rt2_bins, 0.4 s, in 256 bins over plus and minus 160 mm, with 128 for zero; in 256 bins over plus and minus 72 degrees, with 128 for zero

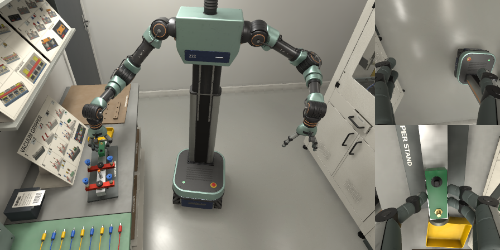R 461 -514 88, 2 -4 -100, 31 -95 4, 31, tips 0 -25 145, 12 23 146, -12 23 146. L 378 502 138, 0 0 -100, 0 -100 0, 126, tips 0 75 145, 12 -74 147, -12 -74 147. Base. Camera 1304 27 1046, -74 -8 -66, -11 99 1

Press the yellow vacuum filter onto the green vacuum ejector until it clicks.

0 128 128 127 128 128 128 172 128 126 128 128 129 128 128 129 128 128 128 128 128 128 128 0 128 128 128 128 128 128 128 128 128 128 128 128
